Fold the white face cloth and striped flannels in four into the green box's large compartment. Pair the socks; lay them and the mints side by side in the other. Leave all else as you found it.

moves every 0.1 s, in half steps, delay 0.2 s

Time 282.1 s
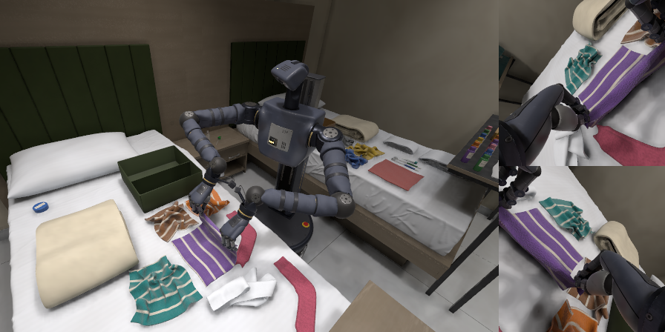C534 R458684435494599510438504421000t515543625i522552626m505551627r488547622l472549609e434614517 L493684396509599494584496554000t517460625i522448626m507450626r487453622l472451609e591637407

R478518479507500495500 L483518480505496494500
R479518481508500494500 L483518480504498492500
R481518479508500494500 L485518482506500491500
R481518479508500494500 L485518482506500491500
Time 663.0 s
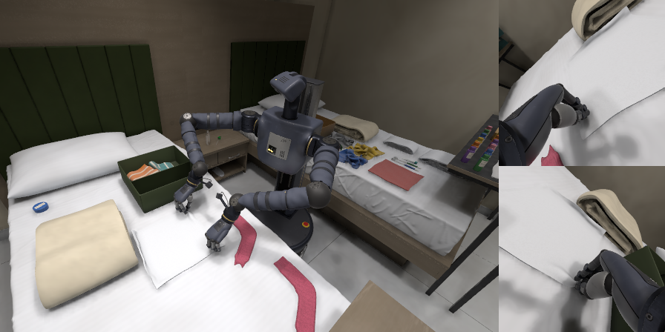C534 R435706458501600497427499431000t513539625i522551626m502551626r488547622l472549609e425628547 L475706411498600499574502567000t515450623i522449626m506451625r488453622l472451610e568628409

Rt507542475m499486492
hold
hold
hold
L500494500t507465478i496523488m501511494
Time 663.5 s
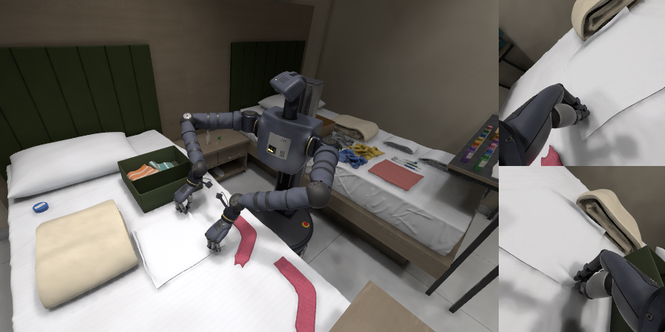C534 R435706458501600498427499432000t513539625i522551626m504552626r488547622l472549609e425628547 L475706411498600499574502567000t514449623i522450626m504451625r488453622l472451610e567628409

L502486499t505478488i497514494m501504497r499494501l499494501
L502482499500498500500t502506499i499496499m499489500r499486501l498487501
L501484502t500526502i499482500m498482500r499478500l498478500
L502492503498498501500t502524502i499481500m499479502r500484500l500483500
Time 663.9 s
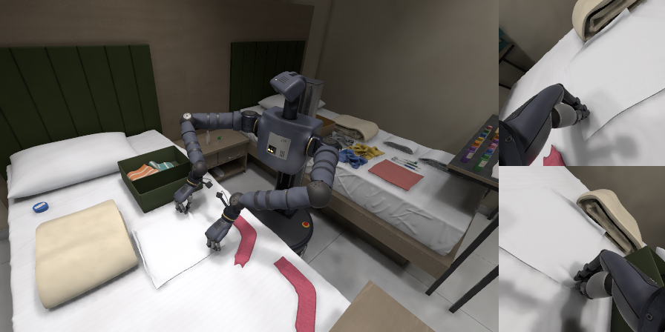C534 R435706458501600498427499431000t513539625i522551626m503552626r488547622l472549609e425628547 L476704411498600499574502567000t514449623i522449626m505450625r487450622l472448610e568627408

L504496502498496501500t501525503i499485500m500486501r501491499l501491499
L507500503i499493500m500494500r501495499l502495499
L508500504500496500500t500506500
L508500504498496501500r500497500
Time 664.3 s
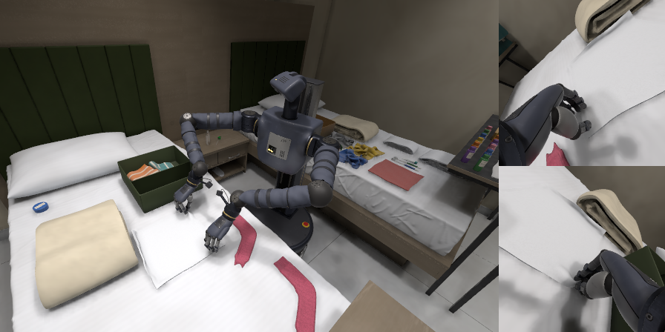C534 R435706458501600497427499431000t513539625i522551626m503552626r488547622l472549609e425628547 L476702411497600498572503569029t515474625i521430626m504430626r487431622l471429610e568626408

L505500504498496501500
L505502504
L505502504500496500500
L504508502
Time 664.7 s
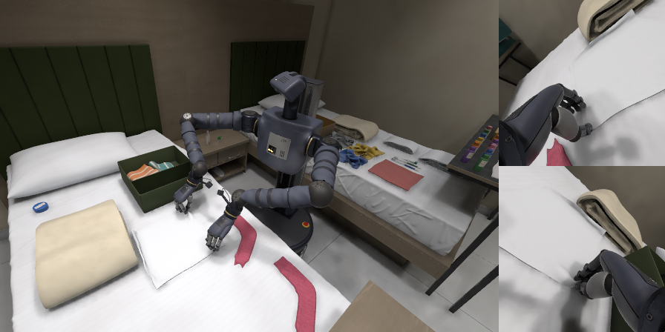C534 R435706458501600497427499431000t513539625i522551626m503552626r488547622l472549609e425628547 L478702412497600497570504571034t515477625i521429626m504429625r487428621l472426609e569626408

L501512502
L501514502
L500510500
L500508500
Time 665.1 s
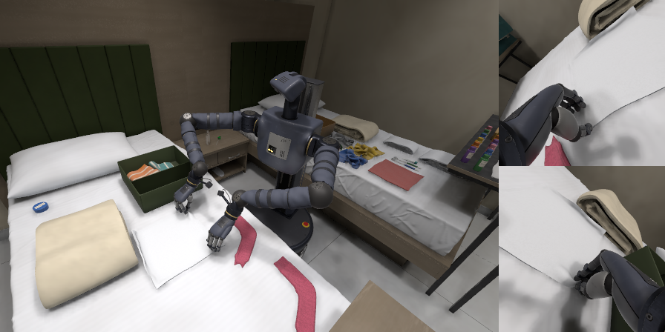C534 R435706458501600497427499431000t513539625i522551626m503552626r488547622l472549609e425628547 L478704413497600497569504572034t515477625i521429626m504429625r487428621l472426609e569627408

L500508500
L500508500
L500508500
hold
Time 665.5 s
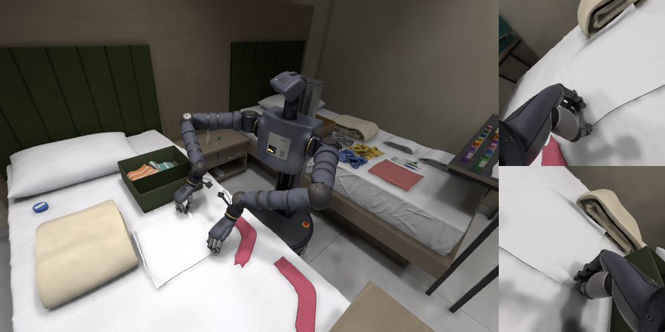C534 R435706458501600497427499431000t513539625i522551626m503552626r488547622l472549609e425628547 L478706413497600497569504572034t515477625i521429626m504429625r487428621l472426609e569629408

L500506500
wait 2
Lt500495500i501505500m500504500r500504500l500504500
Lt500494500i500506500m500505500r500505500l500505500
Li500506500m500505500r500505500l500505500
Lt500494500i500507500m500505500r500505500l500505500
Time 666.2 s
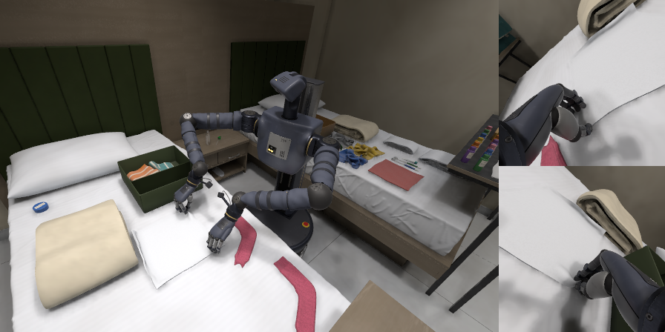C534 R435706458501600497427499431000t513539625i522551626m503552626r488547622l472549609e425628547 L478706413497600497569504572033t515478625i521430626m504429625r487429621l472427609e569629408

Lt500494500i500507500m500505500r500505500l500505500
Lt500494500i500508499m500505500r500505500l500505500
Lt500494500i500509499m500506500r500505500l500506500
Lt500494500i500509499m500506500r500505500l500506500
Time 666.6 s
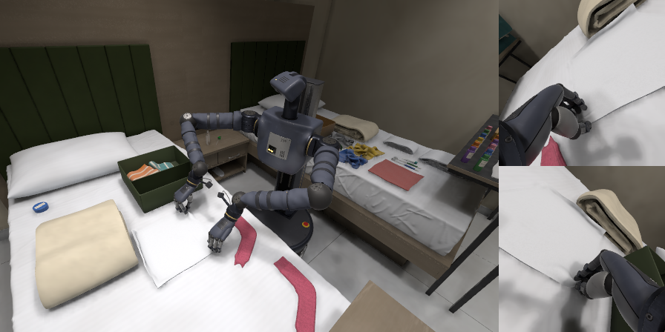C534 R435706458501600497427499431000t513539625i522551626m503552626r488547622l472549609e425628547 L478706412496600497569505572021t515472625i521436626m504435626r487436621l472434609e569629408

Lt500493499m500506499r500505500l500506500
Lt500493499i500508499m500506499r500505500l500506500
Lt500493499i500504499m500506500r500505500l500506500
Lm500505500r500505500l500506500
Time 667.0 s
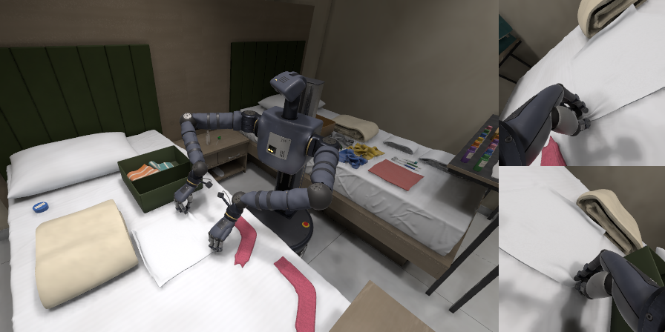C534 R435706458501600497427499431000t513539625i522551626m503552626r488547622l472549609e425628547 L478706412496600497569505572010t515466625i521442626m504441626r487442622l472441609e569629408

Lt500494500m500506500r500505500l500506500
Lt501491497i499508497m500504498r500506500
Lt503475490i498517494m501509496r500505500
Lt505461479i498526489m501513493
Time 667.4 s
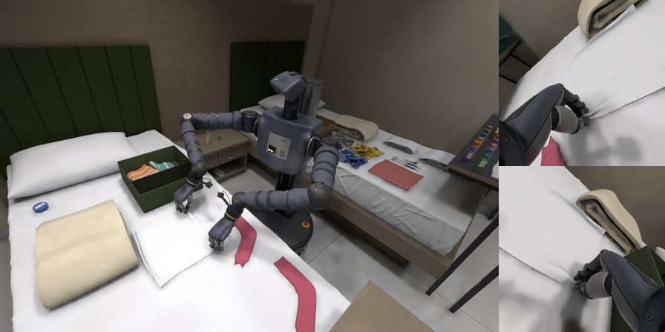C534 R435706458501600497427499431000t513539625i522551626m503552626r488547622l472549609e425628547 L478706412496600497569505572004t515463625i521443626m504444627r487448622l472448610e569629408

Lt506459476i498528488m501514493
Li499527487
hold
Lt506458476i498527487m502514493
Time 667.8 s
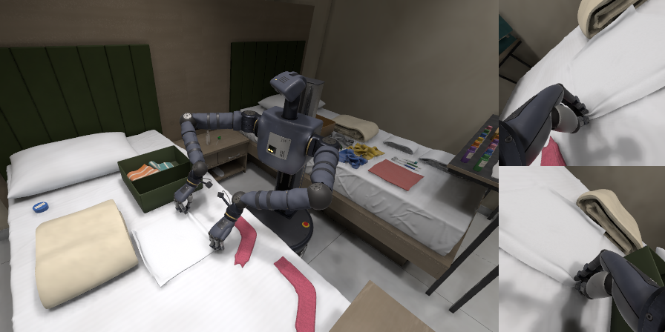C534 R435706458501600497427499431000t513539625i522551626m503552626r488547622l472549609e425628547 L478706412496600497569505572000t514461625i520446626m503446626r487453622l472451610e569629408

hold
hold
Lt506457475i497528486
hold
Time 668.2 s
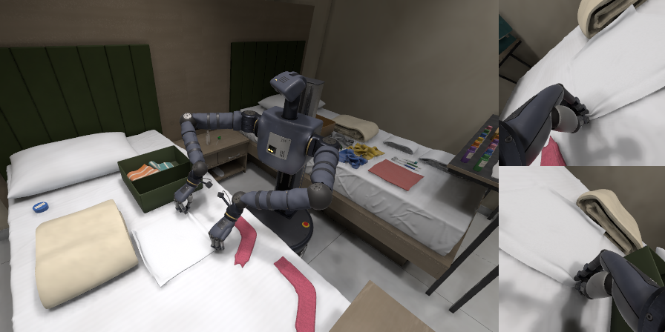C534 R435706458501600497427499431000t513539625i522551626m503552626r488547622l472549609e425628547 L478706412496600497569505572000t515461625i521447626m501449625r487453622l472451610e569629408

hold
Lm504512494
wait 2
Lt504457475
Lm497513493
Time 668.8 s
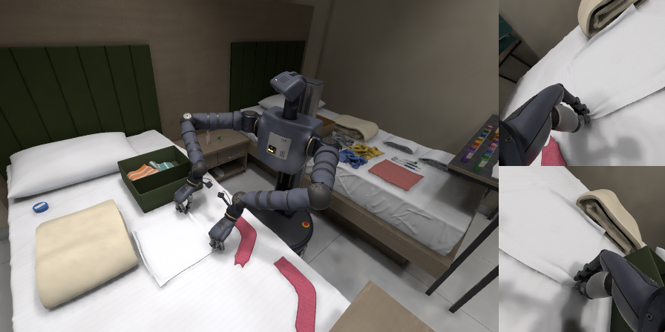C534 R435706458501600497427499431000t513539625i522551626m503552626r488547622l472549609e425628547 L478706412496600497569505572000t518460625i523447627m508448626r487453622l472451610e569629408

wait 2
R500494500500498503500 L498498501502506499500e496490501
R503488500 L496490501502510499500
R503482500500498503500 L494482499500512500500
R504480499500498503500 L498478497500510500500
R503480500500498503500 L498478497500510500500
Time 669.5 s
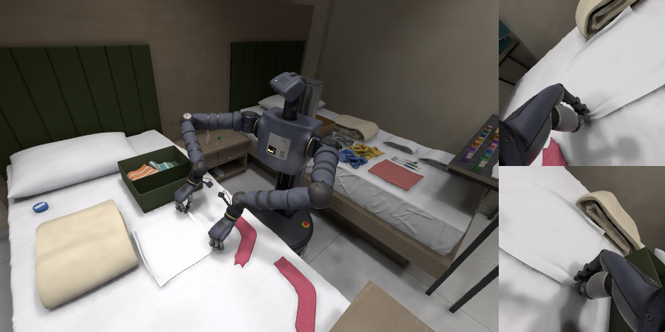C534 R435705458500600497428498431000t513539625i522551626m503552626r488547622l472549609e425628547 L478705412497600497572504570000t518460625i523447627m508448626r487453622l472451610e569627408

R503480500500498503500 L496478498502510499500
R502476499502498503500 L495474496499510498500
R502470496502498503500e501478494 L494468492497510500500
R501466494 L493464490497508500500
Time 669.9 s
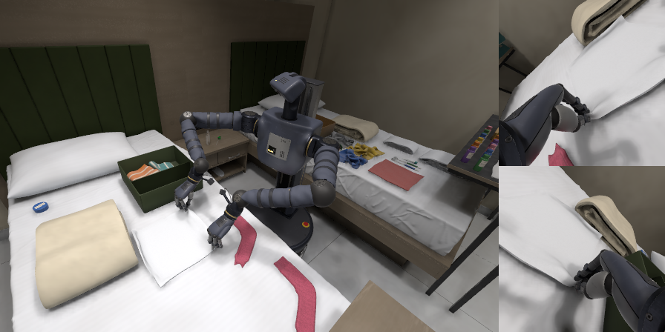C534 R435701458498600497429496430000t513539625i522551626m503552626r488547622l472549609e425627548 L477701412497600498576504564000t518460625i523447627m508448626r487453622l472451610e571624407

R499464496501498502500 L493466490499508498500
R499466496502498503500 L493466490499508498500
R499466496 L493464490497508500500
R501466494501500502500 L494466492497508500500
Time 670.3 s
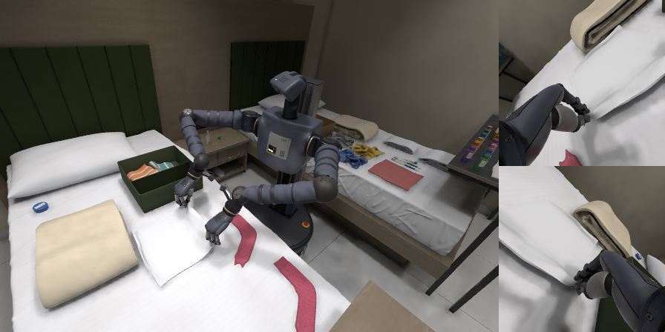C534 R436693457496600498430496429000t513539625i522551626m503552626r488547622l472549609e425622548 L476694410498600496581504558000t518460625i523447627m508448626r487453622l472451610e571620407

R501464494502500503500 L494466492497508500500e504474502
R501466494 L493466490497508500500
R502466496501498502500 L496466491497508500500
R507468500501500502500 L501468494497508500500
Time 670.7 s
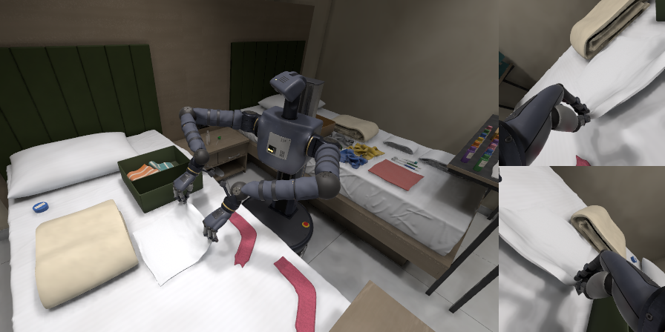C534 R435687456494600499430495429000t513539625i522551626m503552626r488547622l472549609e425619547 L474687408498600495584505554000t518460625i523446627m508448626r487453622l472451610e572615408

R515472504502502503500 L506470498498508497500
R521474505504502502500e503478490 L510474500498508497500
R520474503 L513474501498508497500
R518474505504502502500 L512472499498508497500
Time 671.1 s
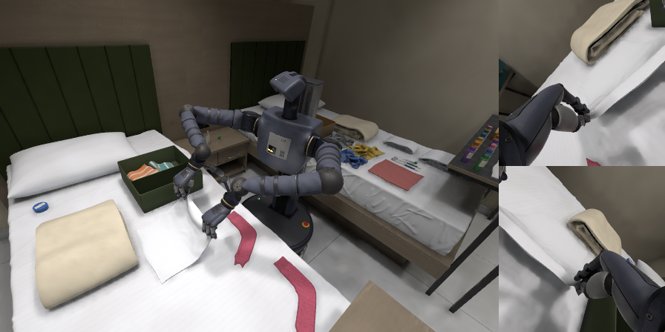C534 R437679456492600501430495429000t513539625i522551626m503552626r488547622l472549609e426616546 L474679406499600492588505548000t518460625i523446627m508448626r487453622l472451610e574611408

R519476506506502501500 L510476500499508498500
R520486508 L513488505500504497500
R520500508 L517500507500502497500
R521506509502500499500 L519506509500502497500
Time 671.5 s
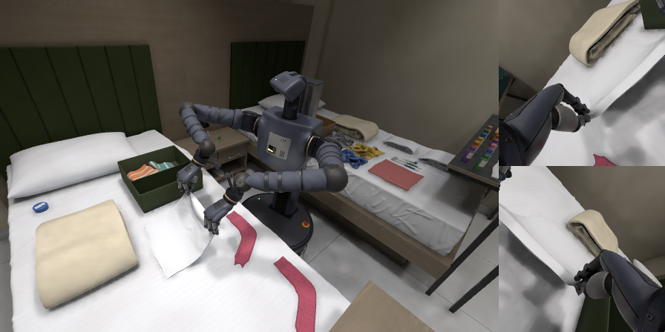C534 R441674457491600503429496429000t513539625i522551626m503552626r488547622l472549609e426612544 L476674406500600491590504543000t518460625i523446627m508449626r487453622l472451610e577608407

R521508509503502498500 L520508508500502497500
R521506509504502499500 L520508508499500496500
R521506509 L519506509e506492501
R520506511502502499500 L519506509500502497500
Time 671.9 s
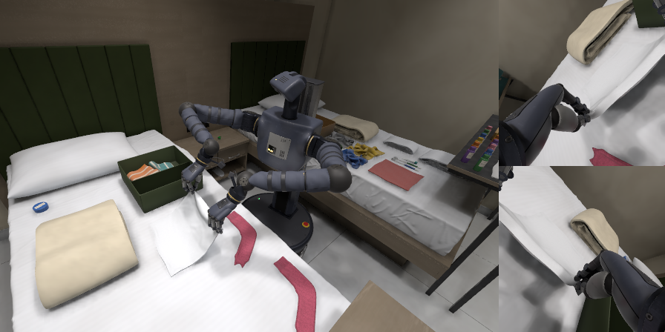C534 R446674459492600505429498430000t513539625i522551626m503552626r488547622l472549609e427612543 L481674408502600491591502541000t518460625i523446627m508449626r487453622l472451610e580608407

R519508509 L517506507
R513504505502500499500 L511504505
hold
hold
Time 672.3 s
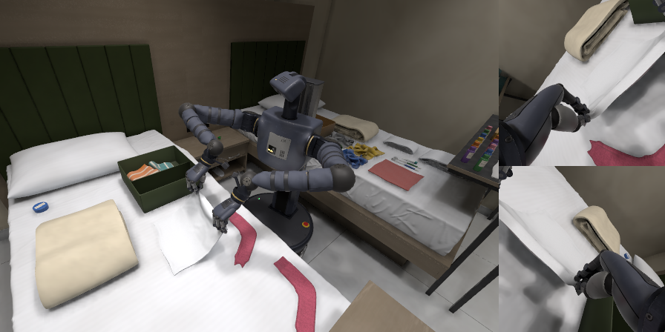C534 R450676461493600507428499431000t513539625i522551626m503552626r488547622l472549609e427613542 L485676410504599491591500541000t518460625i523446627m508449626r487453622l472451610e582607407

hold
hold
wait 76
R509500506 L510500507
R516500513e502492499 L519500513
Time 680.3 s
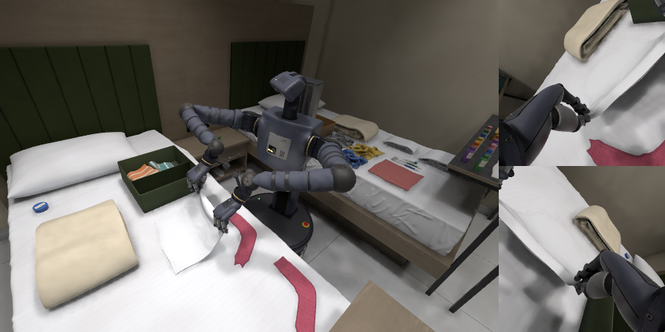C534 R451676461493599507428500430000t512539624i522551626m503552626r488547622l472549609e427613541 L485676410504600491591500541000t518460625i523446627m508449626r487453622l472451610e582607407

R520500515 L523498515
R522498514500498500500 L523498515499498498500
R522500514 L523500515
R520500515 L523500515
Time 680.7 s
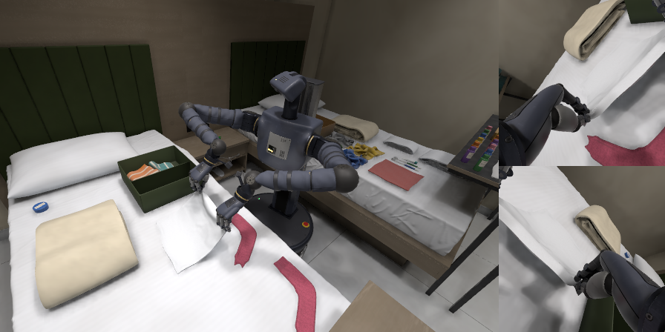C534 R453676463493599507428500430000t512539624i522551626m503552626r488547622l472549609e427612541 L488676412504600491591500541000t518460625i523446627m508449626r487453622l472451610e585607406

R522500517 L523500515
R519500513500498500500 L520500515500498500500
R504502502 L506502505
R490502493502500499500 L490504493502500499500
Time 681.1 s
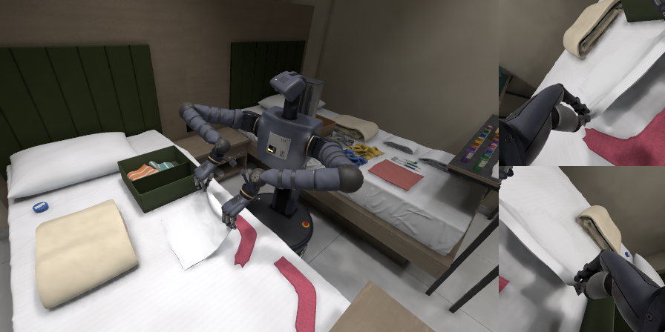C534 R458676467493599507429500430000t512539624i522551626m503552626r488547622l472549609e427612541 L493676416505599490591500542000t518460625i523446627m508449626r487453622l472451610e588606406

R482504488 L482504488e481498504
R479504488502500499500 L482504488500500497500e481496504
R482504488502500499500 L482502488e482498503
R483502490 L482504488
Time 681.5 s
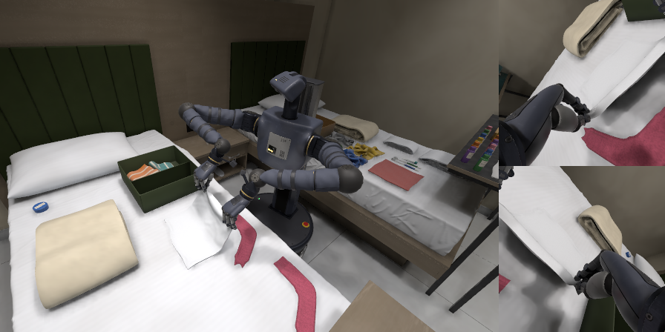C534 R457676466493599508429500429000t512539624i522551626m503552626r488547622l472549609e427612541 L493676415505599491591499542000t518460625i523446627m508449626r487453622l472451610e587606406

R491502494
R496500498
L500498500
hold
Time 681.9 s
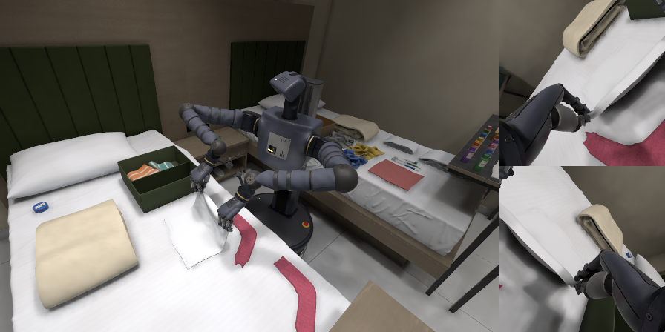C534 R454677464494599508429502429000t512539624i522551626m503552626r488547622l472549609e427613542 L489677413506599491591498542000t518460625i523446627m508449626r487453622l472451610e584607406

hold
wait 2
L502500499
hold
hold
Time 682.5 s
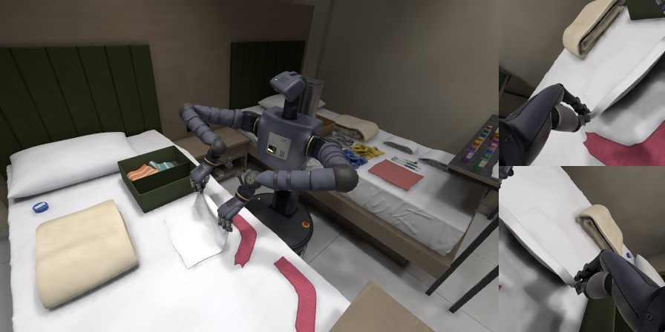C534 R454677464494599508429501429000t512539624i522551626m503552626r488547622l472549609e427613542 L489677413506599491591498542000t518460625i523446627m508449626r487453622l472451610e584607406

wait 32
R490504493502500499500 L489506495502500499500
R479510488503500498500 L479510488502500496500
R474514484503502498500 L474512484
R474514487503502498500 L474512484500498497500
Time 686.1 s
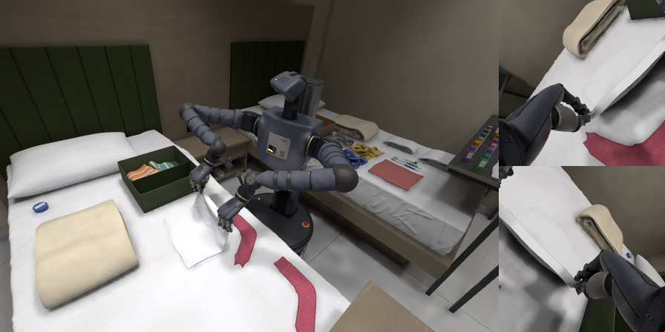C534 R453677463494599509429502429000t512539624i522551626m503552626r488547622l472549609e427613541 L489678413506599491590498543000t518460625i523446627m508449626r487453622l472451610e583607406

R475512486e498502501 L475514486500498497500
R474512487500502497500i496474487e500500500 L475512486502500496500
R474512484500502497500 L475512486
R475512486503500498500 L475512486502498499500
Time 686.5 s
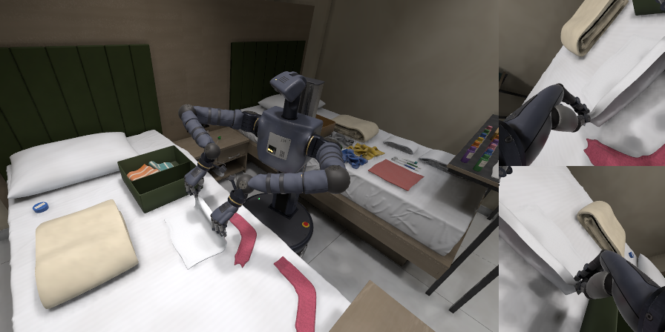C534 R448680460496599511429505430000t512539624i522551626m503552626r488547622l472549609e427614541 L483681409509599492590495543000t518460625i523447627m508449626r487453622l472451610e577609407

R476514487503500498500t509543476m502486493 L475516486502498496500
R476518487503502498500 L476518487502500496500
R478520486504502495500 L479520488502500496500
R478518486 L478518486502498496500
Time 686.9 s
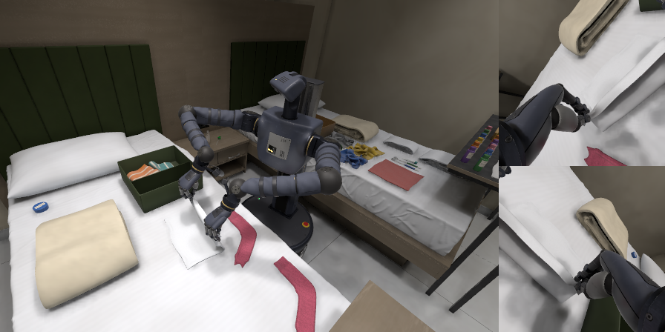C534 R442683457498599513428508431000t512539625i522550626m503551626r488547622l472549609e427615540 L478683406512599494590492544000t518460625i523447627m508449626r487453622l472451610e571612408

R478518486503500498500 L478518486502498496500
R478520486505500497500 L476520487501500494500e468510513
R478520486504502495500 L476520487501500494500
R476518487502502496500 L478518486502498496500
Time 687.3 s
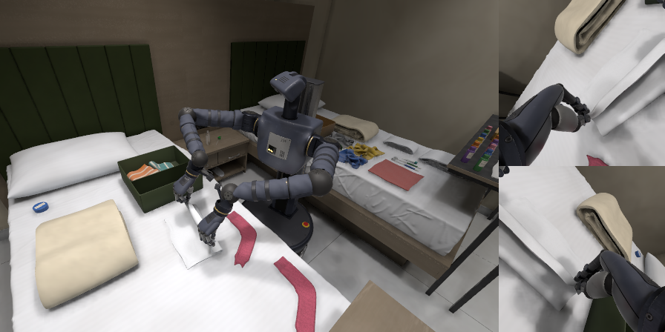C534 R437687454501599516428511432000t512539625i522550626m504552626r488547622l472549609e427618538 L473688403515599496589488544000t518460625i523447627m508449626r487453622l472451610e565616410

R476518487503500498500 L479520488502498496500
R478520486503500498500e502506486 L479520488502500496500
R482518488502500496500e504500485 L481518487502500496500
R484518492502502496500e504502488 L484516487502498496500
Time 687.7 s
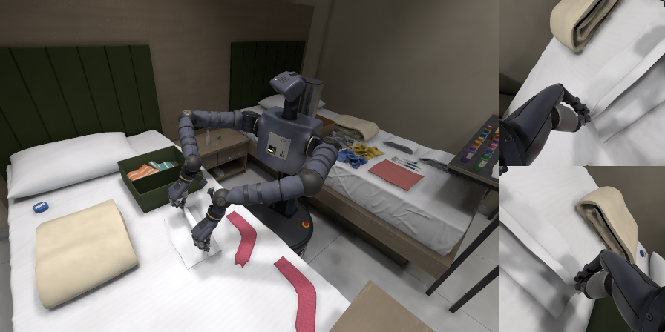C534 R433691452504598518428515433000t512539625i522550626m504552626r488547622l472549609e427620535 L469692401519598498588484545000t518460625i523447627m508449626r487453622l472451610e558619413

R487516492503502498500e502512489 L485518489502498496500
R487516492503500498500e502512489 L484516487500500497500
R487518492502500496500 L483518490502500496500
R486518490502502496500 L484520492502500496500
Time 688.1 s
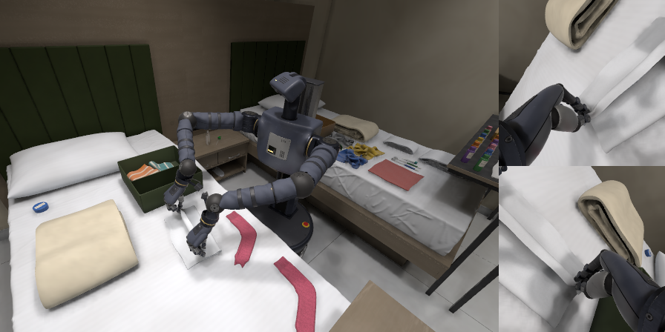C534 R429696449507598521428519434000t512539625i522550626m504552626r488547622l472549609e428621532 L464696398522597500587480545000t518460625i523447627m508449626r487453622l472451610e552623416

R486516490503502498500 L485516489500498497500
R487518492503500498500 L485518489500498497500
R487516492503500498500 L483516490502500496500
R487516492502502496500 L486516490501500494500
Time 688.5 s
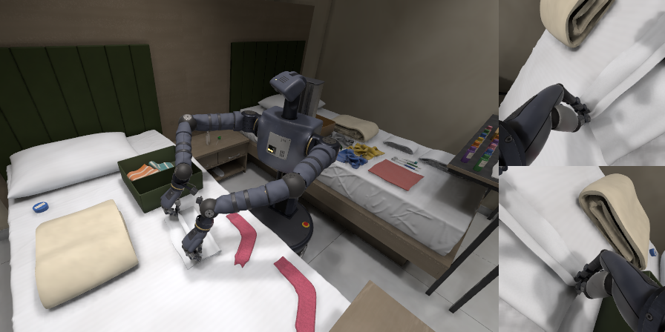C534 R426700447510597523428523435000t512539625i522550626m504552626r488547622l472549609e429624529 L461700396525597502586477545000t518460625i523447627m508449626r487453622l472451610e546628420

R492510496 L491510494
R497502500500500500500
hold
R500500500
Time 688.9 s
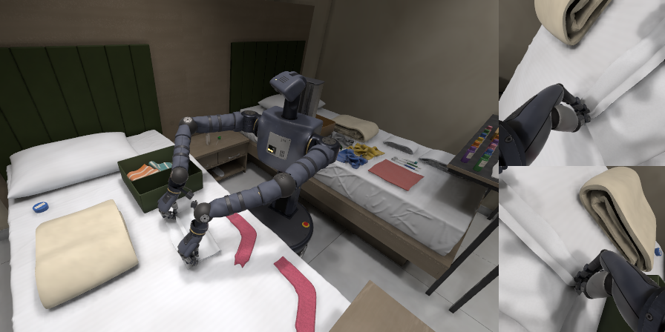C534 R424703446512596525428525435000t512539625i522550626m504552626r488547622l472549609e429626527 L458703394528596503585474545000t518460625i523447627m508449626r487453622l472451610e540633426

Ri496475487 Lt503458476i495527487
Rt506530485i498485493m500494496r499507501l499506501 Lt501470485i497517493m496506496r500494501l499494501
Rt504504496i499507500m500510499r499518502l498515501 Lt498498497i498497499m497492499r499486501l498485501
Rt503484500i500519500m500517500r499520500l500522500 Lt496518500i498483499m498484500r499477500l499478500
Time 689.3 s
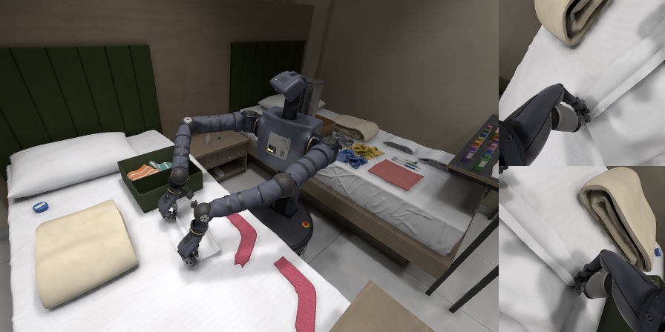C534 R424703446512596524428525435000t512539625i522550626m504552626r488547622l472549609e429626527 L458703394528596502585474545000t518460625i523447627m508449626r487453622l472451610e540633426

Rt505479500i502520500m501515499r500519499l501520499 Lt496521500i496480499m499479500r500483500l501479499
Rt503477501i502520498m501515500r501511499l502512499 Lt498522500i497481498m499482500r501491499l503492499
Rt501491500i501508499m500508500r501507500l501506499 Lt500508500i499492500m499492500r501494499l502494499
Rt500499500i500502500m500504500 Li500499500m500499500
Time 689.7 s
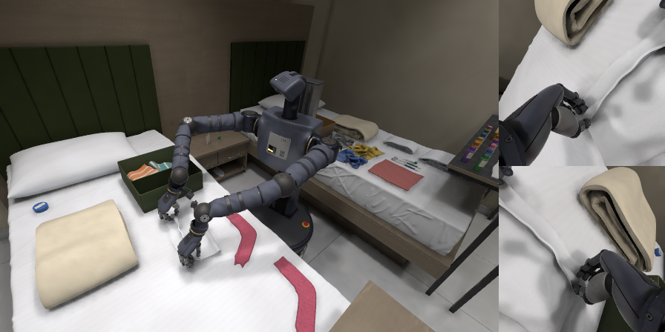C534 R423703446512596525428525435015t514533624i520562626m504564626r487565622l471567610e429626527 L458703394528596502585474545015t516468624i522438626m505438625r486435622l470433610e540633426

Rr500501500l500501500 Lt500498500r500496500
R498498497497500502500 L498500497499500506500
R494498495493500507500i500499500 L495500493497500510500t500499500
R492498496491500509500 L494498492494500512500
